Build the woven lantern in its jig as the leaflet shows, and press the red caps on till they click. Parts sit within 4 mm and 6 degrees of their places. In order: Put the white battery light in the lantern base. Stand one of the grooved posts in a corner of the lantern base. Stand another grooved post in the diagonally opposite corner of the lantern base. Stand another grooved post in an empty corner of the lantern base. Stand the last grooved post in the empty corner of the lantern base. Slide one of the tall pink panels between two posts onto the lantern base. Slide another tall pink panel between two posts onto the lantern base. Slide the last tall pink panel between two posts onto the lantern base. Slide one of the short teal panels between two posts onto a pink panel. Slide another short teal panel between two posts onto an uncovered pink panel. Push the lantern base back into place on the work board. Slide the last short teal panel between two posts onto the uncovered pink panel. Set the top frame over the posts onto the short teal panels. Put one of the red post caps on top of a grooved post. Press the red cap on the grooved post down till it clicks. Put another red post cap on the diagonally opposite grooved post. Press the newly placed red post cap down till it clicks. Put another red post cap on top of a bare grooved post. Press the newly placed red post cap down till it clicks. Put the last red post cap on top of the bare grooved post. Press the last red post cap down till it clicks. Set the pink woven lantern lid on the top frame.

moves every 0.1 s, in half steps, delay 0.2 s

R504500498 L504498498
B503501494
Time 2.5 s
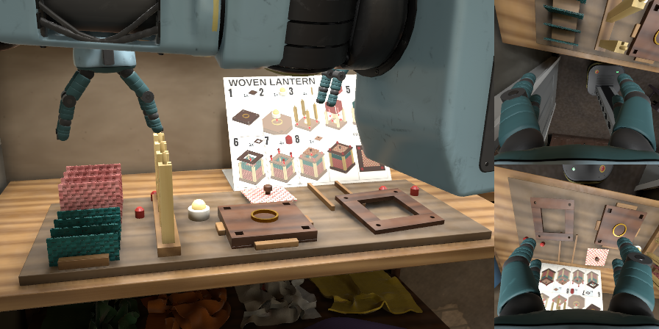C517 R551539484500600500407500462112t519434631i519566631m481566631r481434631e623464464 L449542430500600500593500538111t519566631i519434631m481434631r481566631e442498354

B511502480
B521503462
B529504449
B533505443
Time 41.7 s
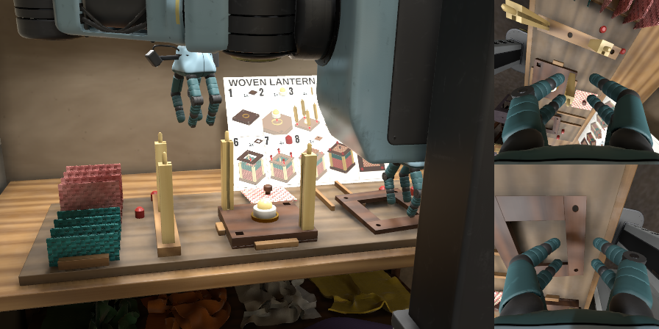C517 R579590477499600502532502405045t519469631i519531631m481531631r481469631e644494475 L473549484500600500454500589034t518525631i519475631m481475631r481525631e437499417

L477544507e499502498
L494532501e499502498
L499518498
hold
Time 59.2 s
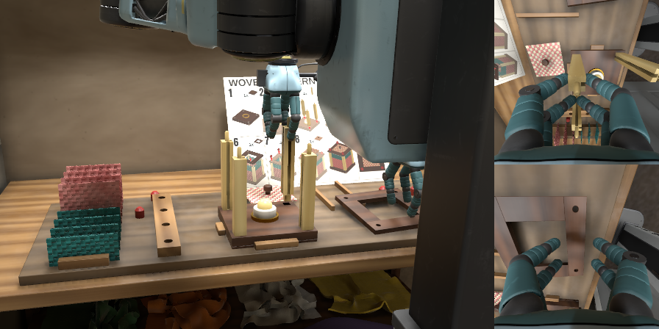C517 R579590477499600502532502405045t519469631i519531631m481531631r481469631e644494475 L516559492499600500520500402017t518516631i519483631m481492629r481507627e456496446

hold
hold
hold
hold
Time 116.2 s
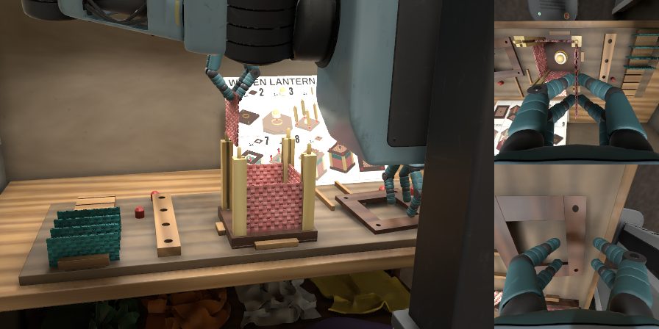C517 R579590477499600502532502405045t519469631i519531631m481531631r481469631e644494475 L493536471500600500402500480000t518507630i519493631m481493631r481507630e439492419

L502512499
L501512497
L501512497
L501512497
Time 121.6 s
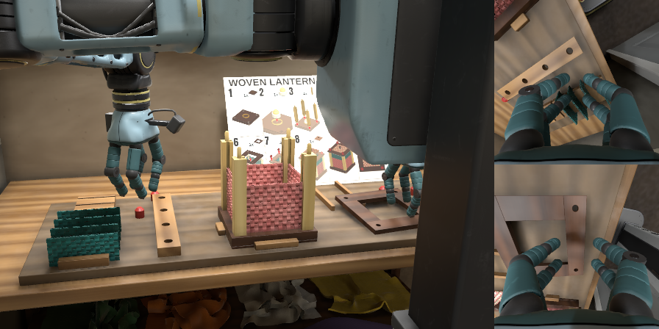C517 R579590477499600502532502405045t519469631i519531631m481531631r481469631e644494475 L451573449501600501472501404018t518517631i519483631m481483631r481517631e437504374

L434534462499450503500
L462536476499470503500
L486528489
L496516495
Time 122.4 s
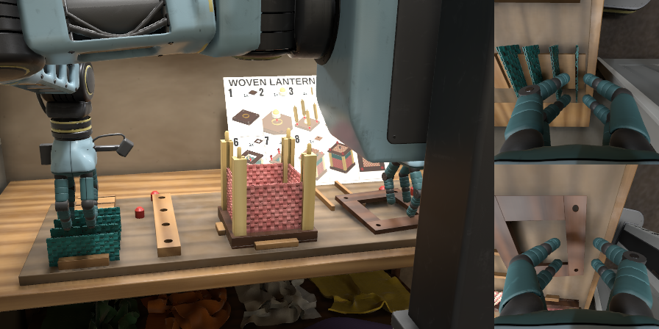C517 R579590477499600502532502405045t519469631i519531631m481531631r481469631e643493476 L432582438500600500520500402018t518517631i519483631m481483631r481517631e440505365

hold
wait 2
L504518500
L505536502i500501500m500501500
L504546500t500496499i500507498m500507498r500494498
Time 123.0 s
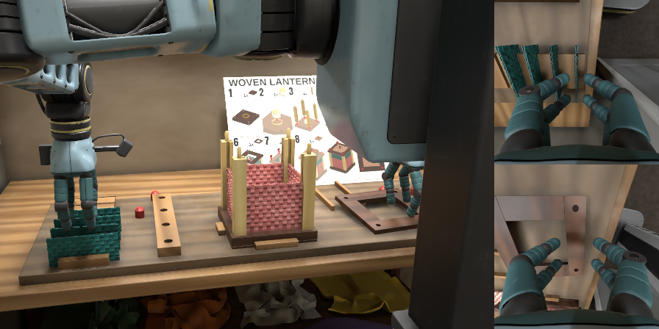C517 R579590477499600502532502405045t519469631i519531631m481531631r481469631e643493476 L432582438500600500520500402018t518517631i519483631m481483631r481517631e440505365

L504544500t500498500i500503500m500502500r500497500
L504530498t500495498i500508497m500508497r500492497
Lt500501500i500499500m500499500r500501500
Lt500500501i500499501m500498501r500501501
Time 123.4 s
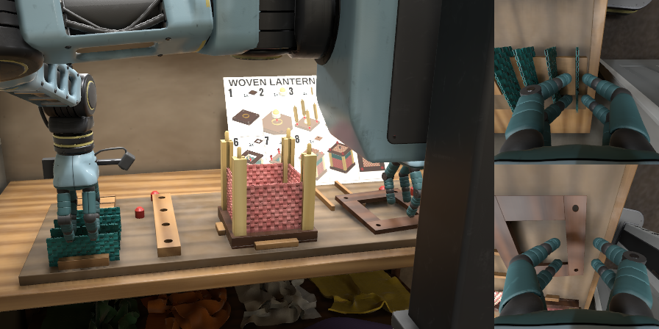C517 R579590477499600502532502405045t519469631i519531631m481531631r481469631e643493476 L432588439500600500520500402012t518515631i519486630m481487630r481514630e439505368

Lt500498502i500502502m500501502r500499502
Lt500497501i500503501
Lt500495500i500505500m500504500r500496500
Lt500494500i500506500m500506500r500495500
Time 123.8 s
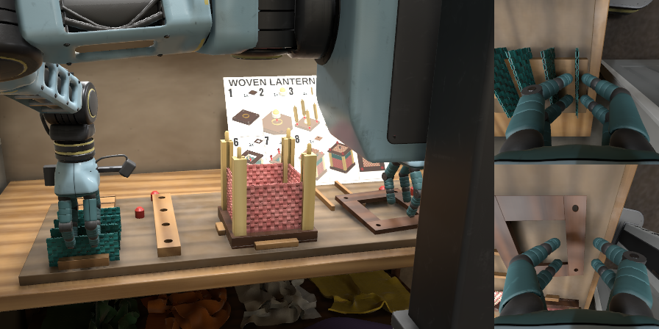C517 R579590477499600502532502405045t519469631i519531631m481531631r481469631e643493476 L432590439500600500520500402011t518514631i519487631m481487631r481514631e439505369

Lt500494500i500505500m500506500r500495500
Lt500496500i500503500r500495500
Lt500496498i500505498m500504498r500496498
Lt500491495i500514493m500513493r500488494
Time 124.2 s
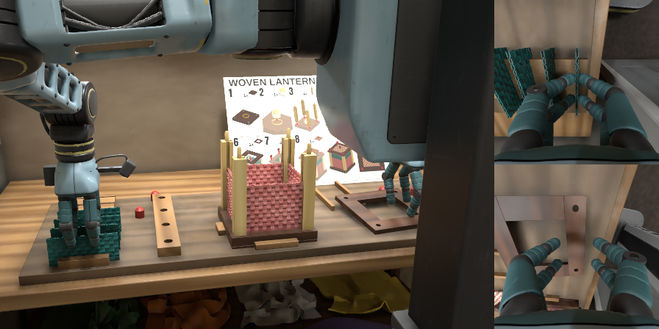C517 R579590477499600502532502405045t519469631i519531631m481531631r481469631e643493476 L432590439500600500520500402001t518509632i519491632m481491632r481509631e439505369

Lt500486492i500522488m500521488r500481489
Lt500485492i500524486m500522487r500479488
hold
Li500523487
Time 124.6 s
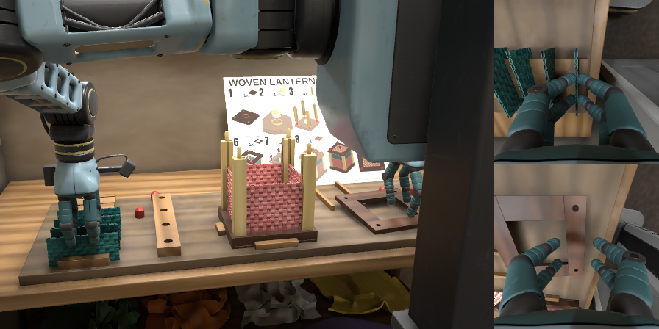C517 R579590477499600502532502405045t519469631i519531631m481531631r481469631e643493476 L432590439500600500520500402000t518507631i519492631m481493631r481508631e439505369

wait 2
L504476500
L512452501500504500500
L535424513500516500500e506506489
L562408524500530500500
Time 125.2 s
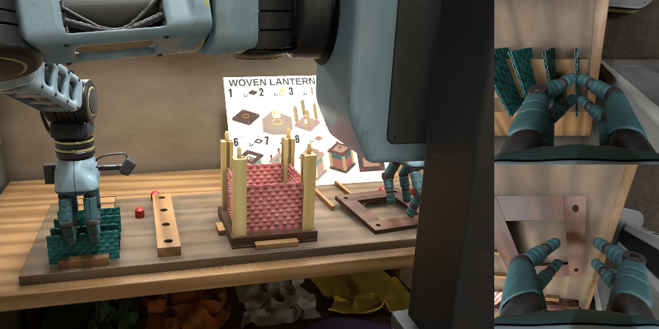C517 R579590477499600502532502405045t519469631i519531631m481531631r481469631e643493476 L432588439500600500520500402000t518507631i519493631m481493631r481508631e439505368

L588400536500542500500
L604402544500550500500
L612404547500554500500
L617406547500556500500
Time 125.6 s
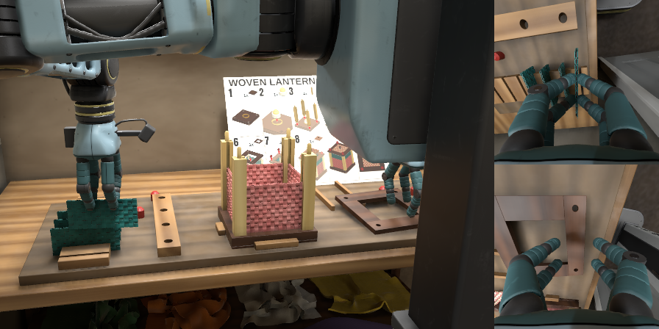C517 R579590477499600502532502405045t519469631i519531631m481531631r481469631e643493476 L442574443500600500504500400000t518507631i519493631m481493631r481508631e439505367

L617406547500558500500
L619408546499558498500
L619408546499558498500
L621414547499558498500
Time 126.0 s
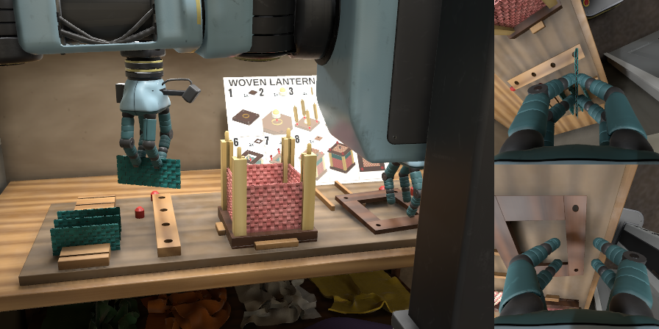C517 R579590477499600502532502405045t519469631i519531631m481531631r481469631e643493476 L461558451499600501472500404000t518507631i519493631m481493631r481508631e436504377

L627424551500562500500
L633438553500564500500e515458650
L639456557499568498500e530454654
L642472558499570498500e548454654
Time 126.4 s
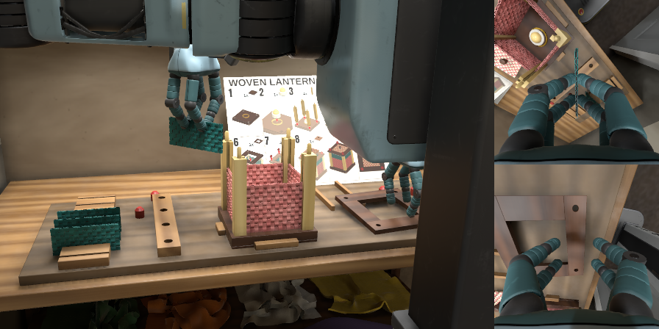C517 R579590477499600502532502405045t519469631i519531631m481531631r481469631e643493476 L480545460499600500442500419000t518507631i519493631m481493631r481508631e434500397

L646482558499570498500e565460653
L646490558500570500500e579468646
L640496554502566499500e588480631
L627504549501560497500e586486608
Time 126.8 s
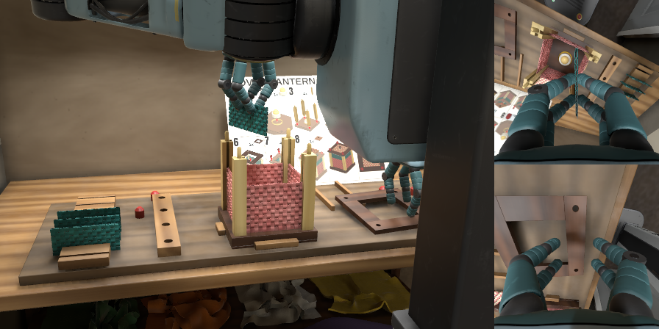C517 R579590477499600502532502405045t519469631i519531631m481531631r481469631e643493476 L503540470499600500415499447000t518507631i519493631m481493631r481508630e440492423

L593518534501546497500
L558530519501528497500
L528528507
L512518501502506499500
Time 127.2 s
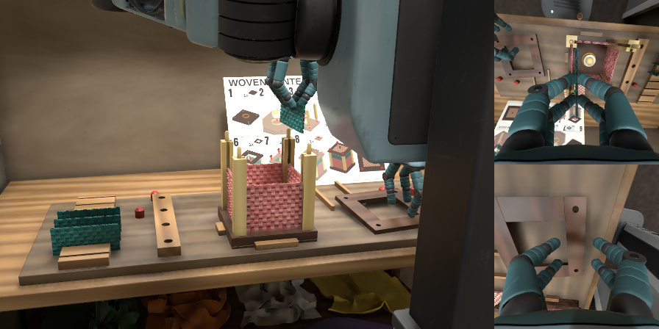C517 R579590477499600502532502405045t519469631i519531631m481531631r481469631e643493475 L522541478499600499403499476000t518507631i519493631m481493631r481508630e453489442

hold
hold
hold
hold
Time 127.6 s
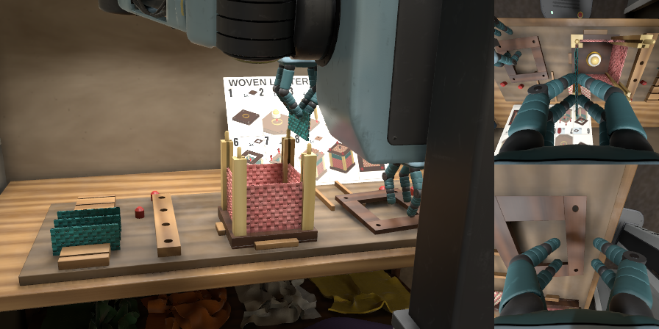C517 R579590477499600502532502405045t519469631i519531631m481531631r481469631e644493475 L524544478499600500402499480000t518507631i519493631m481493631r481508630e456490445

hold
L499498498
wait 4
L501504497
L501508497
L500512496
L500512496500502500500
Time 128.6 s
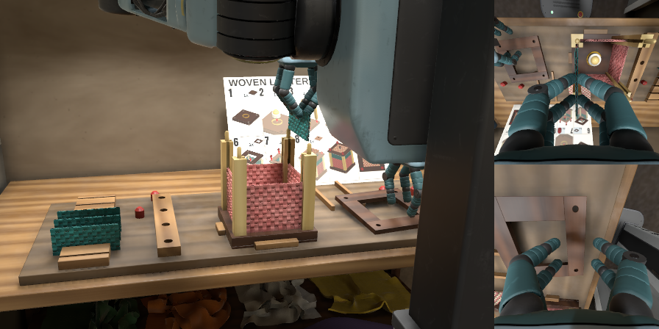C517 R579590477499600502532502405045t519469631i519531631m481531631r481469631e644494475 L524545479499600500402500480000t518507631i519493631m481493631r481508630e456490444

L500512496t500487494i500523486
L500512496
L500512496
L500512496
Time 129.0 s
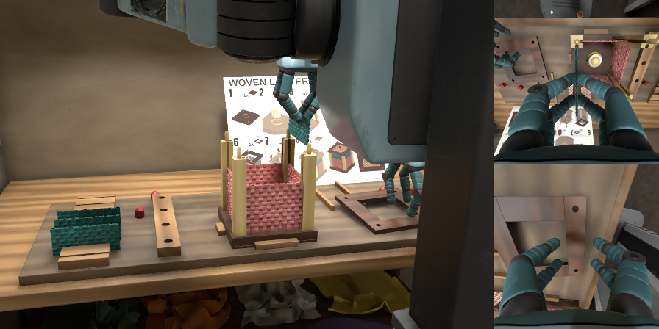C517 R579590477499600502532502405045t519469631i519531631m481531631r481469631e644494475 L524547478500600500402500481000t518507631i519493631m481493631r481508631e456491445

L501512497
L501512497
L501512497
L501512497
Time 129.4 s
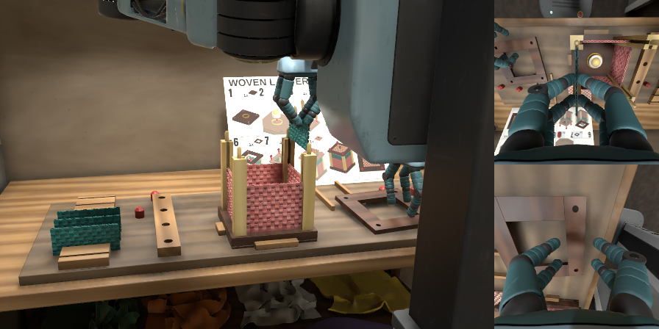C517 R579590477499600502532502405045t519469631i519531631m481531631r481469631e644494475 L524549478499600500402499481000t518507631i519493631m481493631r481508631e456492445

hold
hold
hold
hold
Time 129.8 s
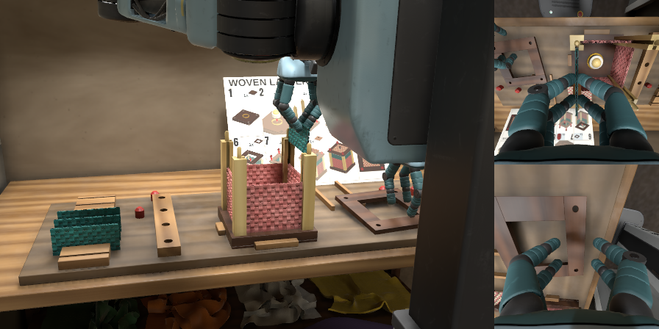C517 R579590477499600502532502405045t519469631i519531631m481531631r481469631e644494475 L524551478499600500402499481000t518507631i519493631m481493631r481508631e456493445

L498518496501500497500
L498536496502500495500
L496550497
L498554496500500496500
L498546496
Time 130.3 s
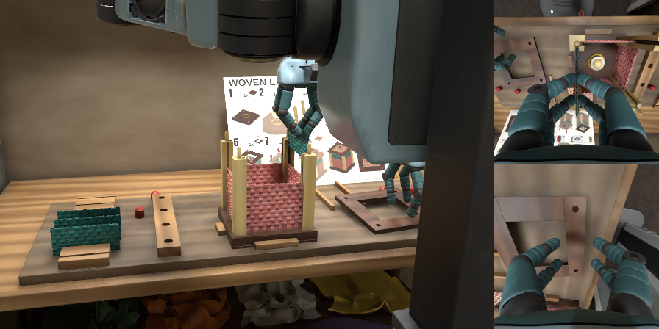C517 R579590477499600502532502405045t519469631i519531631m481531631r481469631e644494475 L524554478501600500402501481000t518507631i519493631m481493631r481508631e455495444

L501534497
L499520498
hold
hold
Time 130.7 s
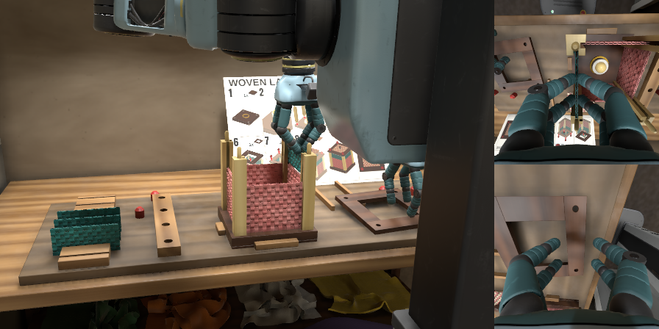C517 R579590477499600502532502405045t519469631i519531631m481531631r481469631e644494475 L524562478503600500402503481000t518507631i519493631m481493631r481508631e454499444

hold
Lt500490495i500518490m500516491r500484492
Lt500497499i500506498m500506498r500495498
Lt500501500i500499500m500499500r500501500
Lt500503500i500497500m500497500r500503500
Lt500505500i500495500m500495500r500505500
Lt500508500i500492500m500492500r500508500
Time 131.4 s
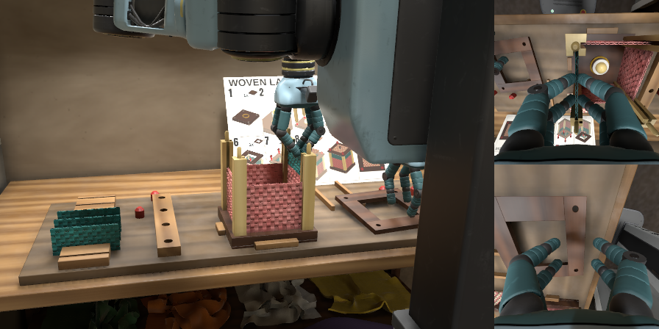C517 R579590477499600502532502405045t519469631i519531631m481531631r481469631e644494475 L524562478503600500402503481000t518508631i519492631m481492631r481509631e454499444

Lt500506500i500494500r500506500
Lt500503500m500496500r500503500
hold
hold
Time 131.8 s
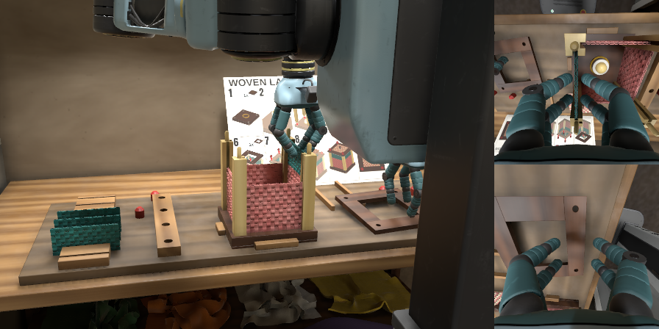C517 R579590477499600502532502405045t519469631i519531631m481531631r481469631e644494475 L524562478503600500402503481013t518515631i519485631m481486631r481515631e454499444

L499478498
L491458495500496500500t500501500i500499500m500499500r500501500e494478492
L463444486500482500500e471472467
L431442475500466500500
L397452464500450500500m500499500
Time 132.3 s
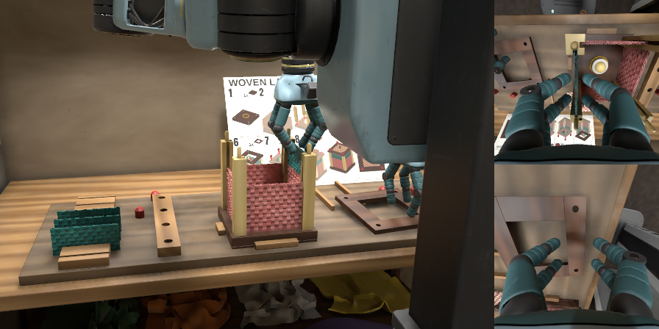C517 R579590477499600502532502405045t519469631i519531631m481531631r481469631e644494475 L523560478503600500402503480015t518516631i519484631m481484631r481516631e454498444

L379466457498440501500
L366484454496436502500
L364500453496434502500
L366518454497434504500
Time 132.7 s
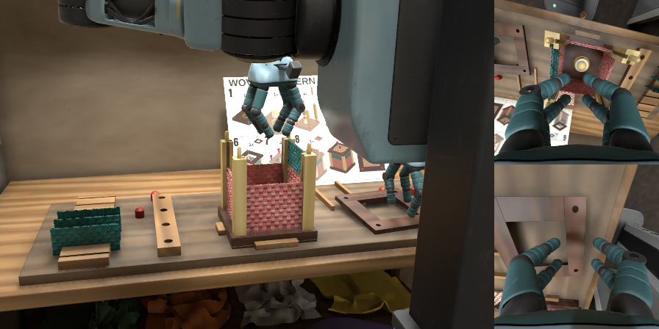C517 R579590477499600502532502405045t519469631i519531631m481531631r481469631e644494475 L509551473503600501410503457017t518517631i519483631m481483631r481517631e444495430

L368532453497434504500
L369542455497436504500
L371548454499436503500
L371552454499436503500
